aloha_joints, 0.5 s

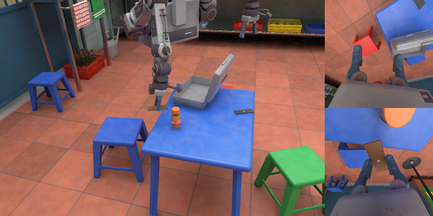R joints 132 -4 -8 117 0 -19 -69, 339 -280 561, -6 -16 -99, 91 -40 1, 30. L joints 169 -16 -26 122 -31 -51 1, 319 263 766, 0 0 -100, 0 -100 0, 72. Torso joints 162. Base. Camera 1209 -739 1178, -74 41 -54, 51 86 -5
[2.957, -0.279, -0.448, 2.138, -0.533, -0.882, 0.014, 1.00, 2.309, -0.076, -0.142, 2.043, 0.007, -0.326, -1.200, 0.42, 0.162, 0.000, 0.000, 0.000]

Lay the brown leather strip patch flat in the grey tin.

[2.958, -0.279, -0.447, 2.139, -0.533, -0.881, 0.014, 1.00, 2.412, -0.204, 0.296, 2.161, 0.119, -0.390, -0.397, 0.35, 0.162, 0.000, 0.000, 0.000]
